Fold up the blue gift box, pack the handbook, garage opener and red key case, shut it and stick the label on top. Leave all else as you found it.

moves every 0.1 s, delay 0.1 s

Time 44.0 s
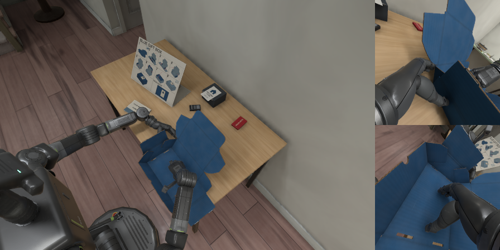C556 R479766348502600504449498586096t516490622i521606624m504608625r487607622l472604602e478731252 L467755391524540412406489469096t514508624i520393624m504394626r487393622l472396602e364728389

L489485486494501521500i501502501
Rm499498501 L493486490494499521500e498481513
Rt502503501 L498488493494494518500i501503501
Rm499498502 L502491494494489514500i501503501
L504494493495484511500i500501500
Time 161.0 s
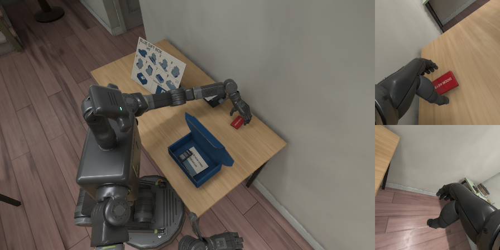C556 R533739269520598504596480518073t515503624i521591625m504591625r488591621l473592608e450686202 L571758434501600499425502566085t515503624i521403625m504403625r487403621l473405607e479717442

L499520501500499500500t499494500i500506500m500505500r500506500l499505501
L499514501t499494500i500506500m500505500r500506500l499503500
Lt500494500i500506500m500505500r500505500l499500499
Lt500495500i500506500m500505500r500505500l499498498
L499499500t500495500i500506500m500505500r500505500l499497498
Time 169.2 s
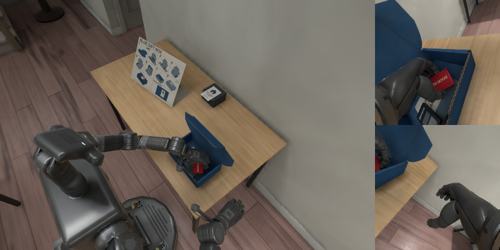C556 R538739297515598514572480567073t515503624i521591625m504591625r488591621l473592608e504686196 L509761359501600501400501503050t515487624i521422625m504421625r487421622l472426609e415740386

hold
hold
L499499501
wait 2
R500496504502500502500 Lt500489499i500506500m500503500r500502500
R502493507504501505500 Lt501500500i500501500m500501500r500501500
R505489513508502509500 L499498501t500501500i500499500m500499500r500499500l500499500
R507486517511503512500 L499497501t500501500i500498500m500498500r500498500l500498500
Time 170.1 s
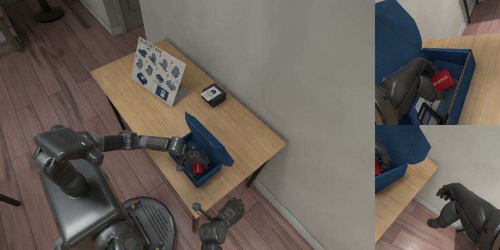C556 R539737299510598518573480566073t515503624i521591625m504591625r488591621l473592608e504686196 L509761359501600501400501503052t516488625i521422626m503421626r487421622l472426609e415740386

R508483520513503514500 L499495501t499501500i500498500m500497500r500497500l500497500
R508483520513504514500 L499491500501500498500t500502500i500497500m500497500r500496500l500496500
R509482520514504515500 L498484499503500495500t500507500i500492500m500492500r500492500l500488500
R508483520514503515500 L497477499505500492500t500508500i500490500m500491500r500490500l501487500
R508483520514503514500 L495469498508500489500r500493500l501490499
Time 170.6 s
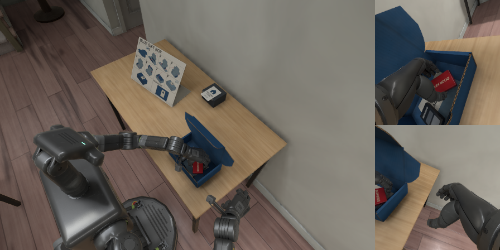C556 R542730309489592538581486557073t515503624i521591625m504591625r488591621l473592608e507689200 L509757359505600503400505503064t515493625i521415626m503414626r487414622l472416609e415740387

R507483521514503514500 L493463498510500487500
R508484520513504514500 L486464502509499488500l500497499
R508484521513504515500 L478470510505499491500
R507484521513504515500 L472479521497496495500m501500500
R506485520513503514500 L470484529490493497500
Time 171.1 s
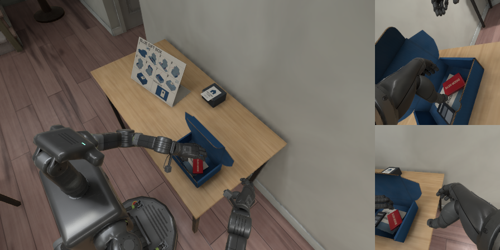C556 R546721321469573561587496550073t515503624i521591625m504591625r488591621l473592608e512694207 L502741363523596514403523502074t515498625i521409626m504410626r487409622l473407608e408739392

R504489513509502509500 L473489532486490497500
R502494507505501505500 L475490531484490497500
L478491531484490497500
L479489532484490497500
R499499500 L480489534484489497500
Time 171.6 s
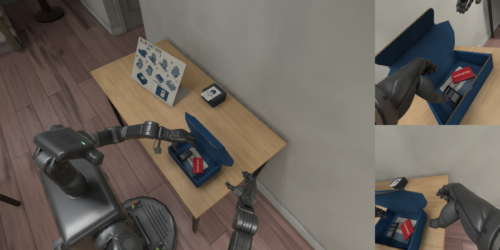C556 R547718325463564567588500548073t515503624i521591625m504591625r488591621l473592608e513696209 L491736376527596496405526482074t515498625i521409626m504410626r487409622l473407608e395741396

L481487535483489497500
L482486537482489497500
L482486538482488496500
L483485538482488496500
L484486536483489497500
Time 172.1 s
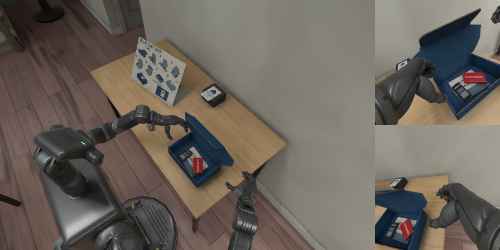C556 R547718325463564567588500548073t515503624i521591625m504591625r487591621l473592608e513696209 L482730392536590474413523457074t515498625i521409626m504410626r487409622l473407608e382740399

L485486536483489497500
L486486535484489497500
L485486535484489497500
L485486536484489496500
L485487535483490496500
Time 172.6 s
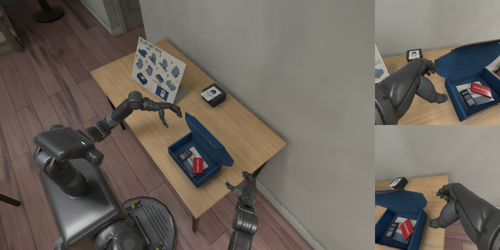C556 R547718325463564567588500548073t515503624i521591625m504591625r488591621l473592608e513696209 L476723409547577458424512436074t515498625i521409626m504410626r487409622l473407608e375738400

L486487533484490497500
L489489526487492498500
L492492518492494498500
L496496508496497499500
L498498503
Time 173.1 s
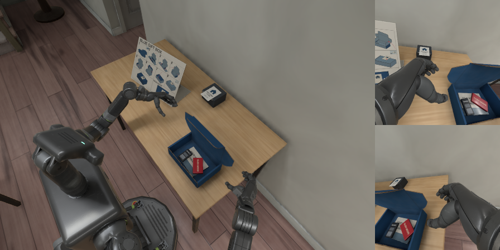C556 R547718325463565567588500548073t515503624i521591625m504591625r488591621l473592608e513696209 L470717422557564449434500425074t515498625i521409626m504410626r487409622l473407608e372737401

hold
hold
hold
hold
L500500499
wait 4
Re499505501
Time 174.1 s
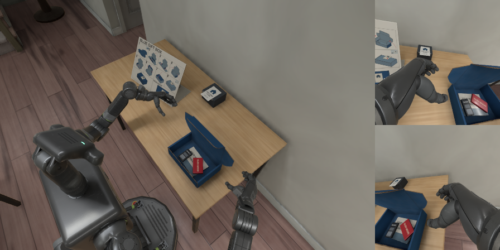C556 R547718325463564567588500548073t515503624i521591625m504591625r488591621l473592608e513696209 L471717422557564449434500425074t515498625i521409626m504410626r487409622l473407608e372737401

Re498513502
Re497520504
Re496524506
Re495526508
Re495528510
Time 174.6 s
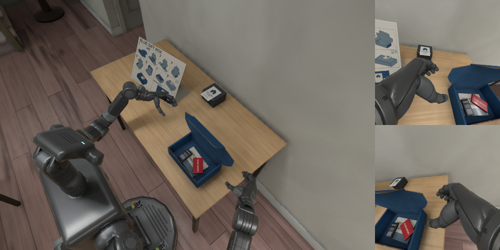C556 R547718325463564567588500548073t515503624i521591625m504591625r488591621l473592608e512702210 L471717422557564449434500425074t515498625i521409626m504410626r487409622l473407608e372737401

Re494530512
Re493532514
Re493532517
Re493530518
hold
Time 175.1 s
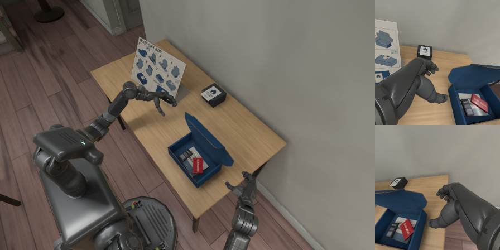C556 R547718325463564567588500548073t515503624i521591625m504591625r488591621l473592608e509717216 L471717422557564449434500425074t515498625i521409626m504410626r487409622l473407608e372737401

hold
hold
R503497508502502501500t500505500i500494500m500495500r500495500l500496501 L508497501499499499500t500496500i500504500m500504500r500504500l500508501
R507494517504503502500t500506500l500495501 L518495503497498497500m500505500
R512492530507505504500i500494500m500495500r500495500 L533492505495496494500t500496500i500504500m500505500r500504500l500507501
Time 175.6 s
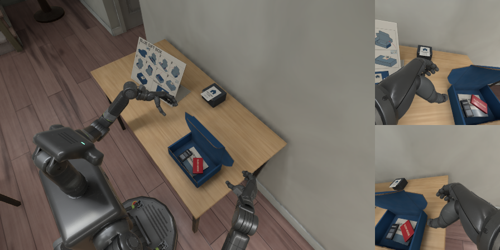C556 R548717327464563569589500546068t515505624i521588625m504589625r488589621l473590609e508721220 L472717422558563449434500425070t515496625i521411626m504411626r487411622l473412609e373737401

R513492538508506504500t500505500i500494500m500495500r500495500l499495500 L541492504494494493500t500496500i500504500m500505500r500505500l500506500
R503500538507506503500t499505500i500494500m500495500r500495500l499495500 L539500493495494495500t500496500i500504500m500505500r500505500l500506500
R490509532504505501500t499505500i500495500m500495500r500495500l500495500 L529509483497495497500t500496500i500504500m500505500r500505500l500505500
R484512521501504500500t500504500i500495500m500495500r500495500l500495500 L518512480t500496500i500505500m500505500r500505500l500505500
R486509514t500504500i500495500m500495500r500495500l500495500 L510509483500498499500t500496500i500505500m500505500r500505500l500505500
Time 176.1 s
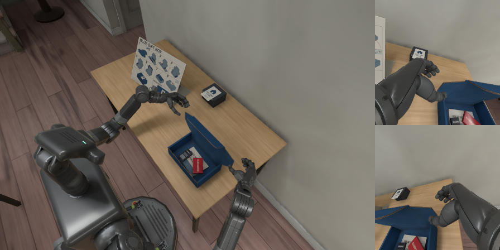C556 R549718345467555577592501539051t515513624i521578625m504580625r488580621l473581609e509729235 L490718419567555450440499420056t515490625i521418626m504420626r487419622l473422609e387741397

R493504507500502500500t500504500i500495500m500495500r500495500l500495500 L505505490501498500500t500496500i500505500m500506500r500505500l500505500
R496503504t500504500i500495500m500495500r500495500l500495500 L503503495500498500500t500496500i500505500m500506500r500505500l500505500
R498501501500501500500t500504500i500496500m500495500r500495500l500495500 L501501498500498500500t500495500i500505500m500506500r500505500l500505500
R497501501500501500500t500504500i500496500m500495500r500495500l500495500 L500500498t500495500i500505500m500506500r500506500l500505500
R497500501500502500500t500504500i500496500m500495500r500495500l500495500 L499500497500498500500t500495500i500506500m500506500r500506500l500505500
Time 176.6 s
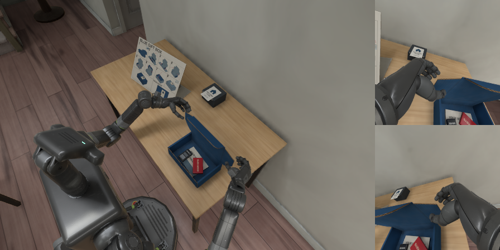C556 R547720347469555578593501536039t515518624i521572625m504573625r488573622l473574609e508730237 L492720416569555452443499418043t515484625i521425626m504428626r487426622l472429609e388743395

R497500501500503500500t500504500i500496500m500495500r500495500l500495500 L500500497500498500500t500495500i500506500m500506500r500506500l500505500
R497500500t500504500i500496500m500495500r500495500l500495500 L500500497500498500500t500495500i500506500m500506500r500506500l500505500
R497500500500502500500t500504500i500496500m500495500r500495500l500495500 L500500498500498500500t500495500i500506500m499506500r500506500l500505500
R498499500500502500500t500504500i500496500m500495500r500495500l500495500 L499500498500498500500t500495500i500506500m499506500r500506500l500505500
R498499500t500505500i500496500m500495500r500495500l500495500 L499499498500498500500t500495500i500506500m500506500r500506500l500505500
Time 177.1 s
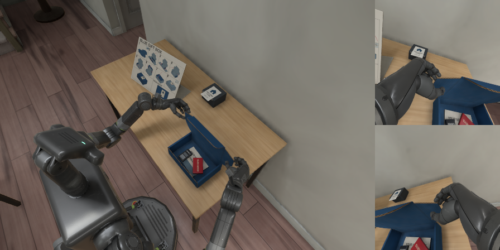C556 R546720347472555579594501533026t515524624i521566625m504565625r488566622l473566609e507732237 L493720415570555454446499416026t515477625i521434626m504437626r487435622l472437609e388744394

R498499500500501500500t500505500i500496500m499495500r500495500l500495500 L499499498t500494500i500506500m500506500r500506500l500505500
R498500500500502500500t500505500i500496500m499495500r500495500l500495500 L500499498500498500500t500494500i500506500m500506500r500506500l500505500
R498500500t500505500i500496500m500495500r500495500l500495500 L500500498t500494500i500506500m500506500r500506500l500505500
R497500500500502500500t500505500i500495500m500495500r500495500l500495500 L499500497500498500500t500494500i500506500m500506499r500506500l500505500
R497499500500502499500t500505500i500495500m500495500r500495500l500495500 L499500497500498500500t500494500i500507500m500500499r500501499
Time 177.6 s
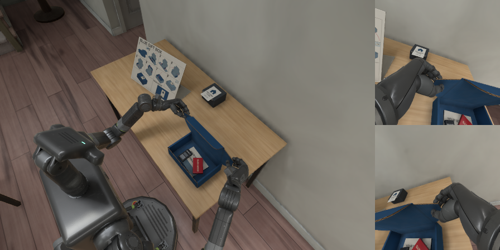C556 R545721348474555580595501530012t515531624i521559625m504558625r488558622l473558609e507733238 L493720415571555456448499415009t515468625i521443626m504446626r487444622l472445609e388744393

R496499500500503500500t500505500i500495500m500495500r500495500l500495500 L499500496500497500500t499494499
R494500499500505500500t500505500i500495500m500495500r500499500 L498500495500495500500t500495498i500503498m500503499r501502499l501504500
R491500497500508500500t499500500i500495500m500499500r500501500 L496500492500492500500t501489496i499505497m501506499r501502499
R485500496500513500500t500505498i500498499m500498499r500498499l500497500 L493500488500487500500t502483494i499507496m501508498
R481500496500518500500t501512495i500496497m501496497 L491500483500483500500t502481493i499507497m501507497r500503499
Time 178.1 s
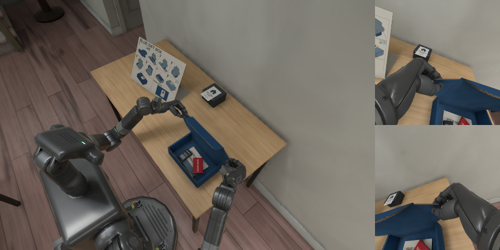C556 R543721347484555582598500519002t515536624i521552625m504554626r487556622l473552609e503736239 L491721413576555465459500409000t515463624i520450624m504447626r488443622l473451609e388748388

R477499497500521500500t502519493i499493496m501494496 L491500479500480500500i500507497
R474499500500522500500m501493496r501495498 L493499476500479500500i500508497m500508496r500504498
R472499505501521500500 L498499472500479500500t502484494e518512468
R471499510501521500500i500491496 L502499470499479500500i499510496m500508496r501502499e519506478
R473499516501520501500r500498499 L508500470499480500500e522501487
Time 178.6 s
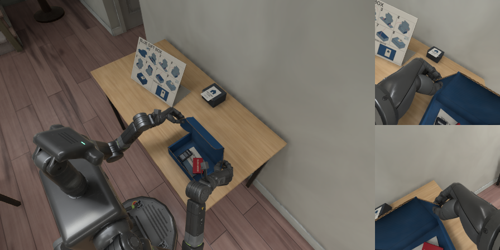C556 R533721346514555582599500483000t516540623i520553625m505552624r488552620l473550609e493746252 L489721403583555493492500400000t516462623i521448625m504449625r488447620l473451609e394753375

R475499520500518501500t501514494m500495498 L512500472500482500500i499512495m501506497r500499501e526498491
R481499519500514500500 L513500478500486500500i500510496m501504498e524496494
R486499516500509500500t499516494i499491497m500497499r500501501 L512500482500491500500e519496496
R491499511 L509500488t497483493i499512495r500501500e511497498
L506500491e505499499
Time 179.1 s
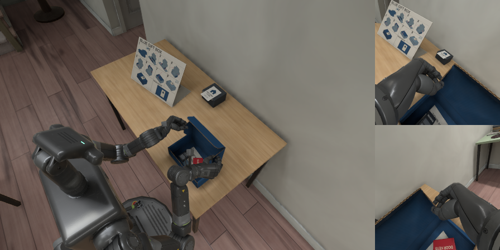C556 R526721352533555577592500460002t518539624i521558626m504554625r488552621l473550609e487749268 L492720396582555514516501401002t519462624i522443627m504447626r488446621l473451609e404752372

Rt497515494i499487495m500494497r500499500 Lt495485494m500508496
hold
hold
R497500502500496501500t499507498i500493498m501496499 L502500496499505500500t498493498i500508498m501504498e497498507
R498500500499494501500t501500500i501500500m501500500r500501500 L500499498499507501500t501500500i501500500m501500500e493497514
R501499495498490501500t501499500i501501500m500501500r500502500l500501500 L496498502499510502500t500501500i500499500m500499500r500499500l500499500
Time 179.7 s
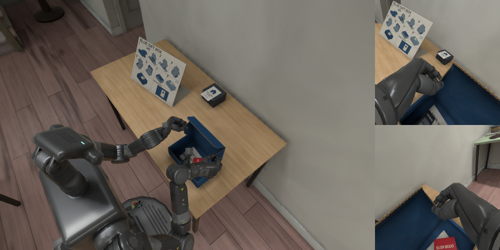C556 R526721352532555577592500461003t518539624i520558626m504555626r488551621l473550609e487749268 L492720395582556513515501401003t518463624i521442627m504446626r488447621l473451609e403752375

R504498490497488502500t500499500i500501500m500502500r500503500l500502500 L492498507499512503500t500501500i500499500m500498500r500498500l500498500
R509498482495486502500t499498500i500501500m500502500r500503500l500503500 L486498513500514505500t500501499i499499499m500497499r500497500l500497500
R513498476494485501500t499497500i500502500m500503500r500504500l500504500 L480498519500515506500t500503500i500498499m500497500r500496500l500496500
R518499470493483501500t499491500i500507499m500510499r500510500l500510500 L476499525501517507500t499509500i500491499m500489500r500490501l500489500e465488533
R522499469492482501500t498486500i500511499m500514500r500512500l498518500 L475500529501518508500t497514501i500488499m500486500r500487501l499481500e460484535
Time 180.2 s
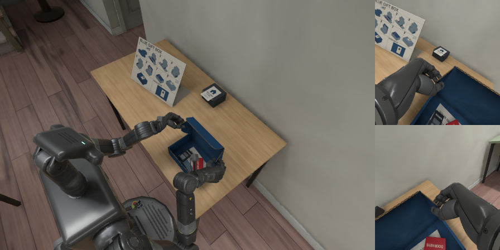C556 R529720345514562577598500482010t518535624i521562626m504558626r488556621l473554609e494746253 L486720400579562495494500400010t519465624i521439626m504443626r488444621l473447609e392749386

R527500476494480500500t498482500i500514499m500517499r500516501l499518501 L484500532501520506500t497518500i500485499m500483499r500484501l500479500
R532500487497479500500t498485500i500513500m500514500r500517501l500518500 L496499534500521503500t498516500i500488499m500485499l500481500
R533500497499479500500l501513500 L507499533500521501500t499509500i500492500r500488500l501488500
R531498506500480500500r500507500l501508499 L514499528500521500500t499503500i500497500l500493500
R523499516500480500500i500501500 L521499518500520500500
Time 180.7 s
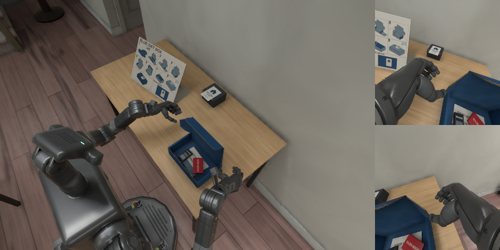C556 R543721337488567573599500516048t515515624i521579626m504578625r487578622l472580610e503736238 L482721415568567471460500408050t516486624i521421625m504421625r488423622l473420609e380740399

R514498524501480500500r500501500 L526499507500519499500
R506499523501484500500 L524499500500516499500
R503499517500489500500 L518499498500511500500
R501499508 L509499499500506500500
R499499503500498500500
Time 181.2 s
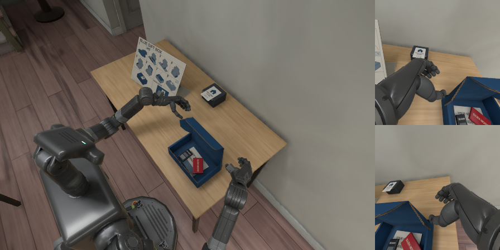C556 R548721346470567568591500541050t515514624i521580626m504579625r487579622l473582609e509732244 L492721418558567454438500421050t515486624i521421625m504420625r488420622l472418609e386735404

hold
hold
L499499499
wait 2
R499498499
L499498499
hold
R499499499
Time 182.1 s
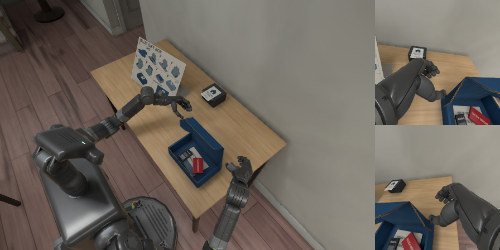C556 R548721347469567567591500542050t515514624i521580626m504579625r487579622l473582609e509731245 L492721417558567453437500422050t515486624i521421625m504420625r488420622l472418609e387735404

L499499499
hold
R498499500500498500500 L499500497500501500500
R495500502499495499500 L500500494501504501500
R490502505498491499500 L502502488502509502500
R484504509497486498500 L504503481503514502500
R480504512497482498500 L506504477503517502500
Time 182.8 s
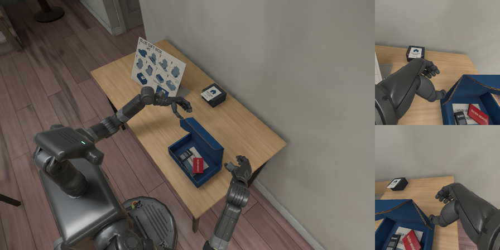C556 R546721347465568565588500548050t515514624i521580626m504579625r487579622l473582609e509731245 L493721415554568451433500426050t515486624i521421625m504420625r488420622l472418609e387734404

R480502513498480498500 L506502477502519501500
R481500512499479499500 L507500478501520501500
R481499512500479500500 L508498478500521500500
R481496513501479499500 L509495478501521499500
R481492515501479498500t501499501 L510492478501521498500t502501500
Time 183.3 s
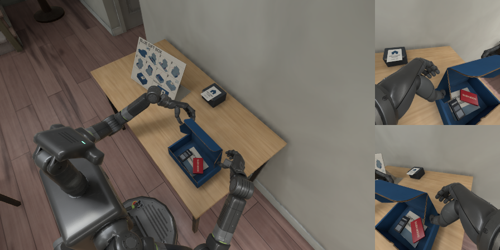C556 R535723353446571546565500576049t514515624i521580626m504579625r487579622l473582609e513728253 L496723403532571437411500454049t513485624i521421625m504420625r488420622l472418609e395731406

R481491513502482496500t502499501 L507492478503518497500
R478495508504487494500 L502496476505513495500
R475502500506492492500 L494502476507508492500t504500501
R473509493508497490500t504502500 L486508476508503490500
R474515487509500488500t504503500 L481514479509501488500t504498501
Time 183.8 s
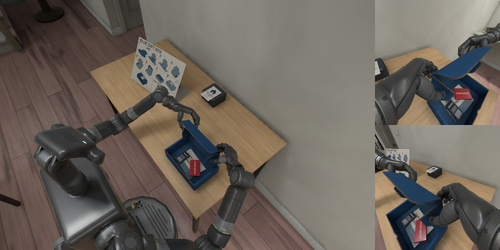C556 R525722357443574537544489589052t513512625i521580626m504579625r487579622l473582609e511729255 L497722392523574437403511478052t514488624i521421625m504420625r488420622l472418609e396733404

R477518484510500488500t504503500 L479518482509500487500t502498500i500501500r500502500l500501500
R481521483510500487500 L480522485510500487500t500492499i500505500m500501500r500505500l500505500
R485524484510500487500t502503500i500498500 L480524489510500487500t499492499r500505500
R489526483510500487500 L480526493510500487500i500506500m500502500
R493527482511500487500t500503499 L481527497510500487500m500502500r500503500l500502500
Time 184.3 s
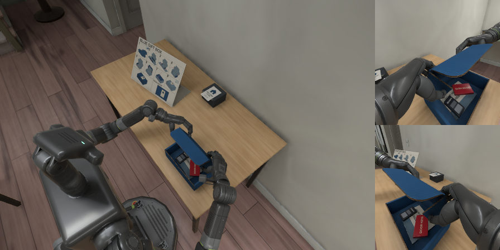C556 R517730350458577548540468586052t517513625i521581626m504579625r487579622l473582609e502738242 L489730386538577448407532481049t515484624i521420625m504421625r488424622l472422609e382741398

R501517478507501489500t499503499i501497499 L483523500512501491500i500507500m500502500l500502500
R511498473501504493500i501496499 L487513501513504498500t500495500m500503500r500502500l500502500
R513478472494507497500t499502500 L491504502515507505500t501496500m500502500l500502500
R505467477489510497500t499500500i500500501 L494499501516509509500t501498500i499505499
R493463485487511496500t499499501i499501501 L494496501516509510500t501500500m500501500
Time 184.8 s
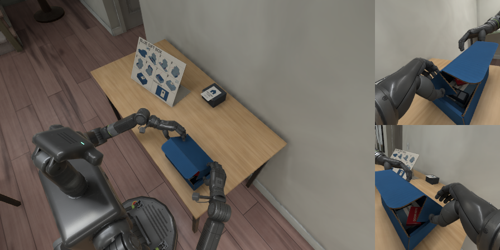C556 R519734339473579555538456581047t516516624i522578625m504579625r487579622l473582609e495739228 L482738385544582462411545494044t514481624i522421626m504423625r488427622l472425609e370743394

R484462492486513494500t499498500 L494495500515509511500t501501500i500504499r500501500
R476469502487512493500 L495495501514510508500t501501500i500504500
R469479514489510491500 L496498501512512504500m500499500
R462490526490507490500 L497502502510515500500t500504500i500500501m500497500r500492500l500492500
R456496535491505489500 L498505502507518497500i500501500
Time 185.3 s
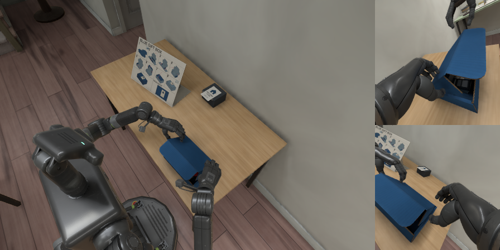C556 R511719336491591541550469581049t515514624i521579626m504579625r487579622l473582609e506732235 L479737386527594479407531519045t515482624i521420626m504423625r488428622l472426609e375735404

R454499539491504488500 L500507503505519495500
R452500540491504488500 L501507503505519494500
R461500533493504490500 L501507502504517495500i500504499
R474500521495502493500 L500505500503513496500
R487500509498501496500 L500503499502508498500i500506499
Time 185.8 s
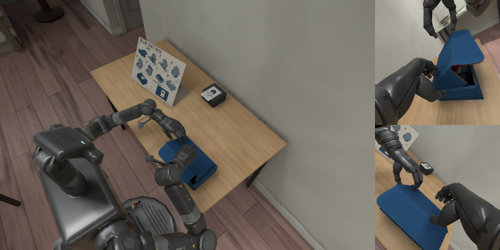C556 R491719354512596527550471581050t515514624i521579626m504579625r487579622l473582609e508731271 L479739388528594480419534549052t515485624i521417626m504421625r488420622l472418610e378733406

R495500502 Li501507500
Li501507500
Li501507500
Li501507500
Rt500498500i500503500m500502500r500503500l500502500 Li501507500
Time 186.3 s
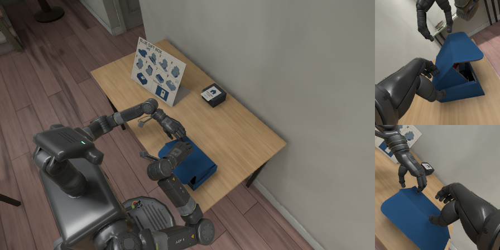C556 R487719356515596525550470581050t515514624i521579626m504579625r487579622l473582609e507730277 L479740388528594480424535555051t515486624i521419625m504421625r488420622l472418610e379733406

R498502499500499500500t500492500i500508500m500508500r500508500l500508500 Li501507500
R495507499499499500500t500489501i500511500m500511500r500511500l500510499 L501499501
R491513499499498500500 L508493509497499500500i500507499
R489517499499497501500t500495500l500503499 L518487517494499500500
R488519499499497501500 L532485521491499500500
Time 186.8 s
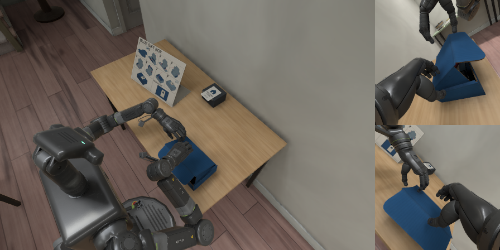C556 R485723356515596525549471583071t515504625i521590626m504590625r487590622l473592608e505733275 L481739390528593478423536553048t515486624i522425625m504421625r488420622l472418610e382732407

R491518500499497501500 L542488519490500500500i500499500
R496516502 L552498510491502501500i500495501
R502512504 L555509500493503501500
R504510505t501500500 L554518488495503501500i500496500
R505508505 L547523480496502500500
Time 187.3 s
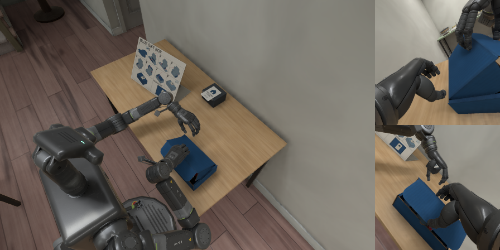C556 R483731358513596524546473585073t514502624i521590626m504590625r487591622l473593608e503736272 L503738396526589463424542550049t515486624i521422626m504421625r488420622l472418610e407728404

R506508504 L540528471
R506508504t501503500 L533530466
R507508505 L518524468501500500500
R507507506 L505515474
R508506507t500505501i501499500 L495506482
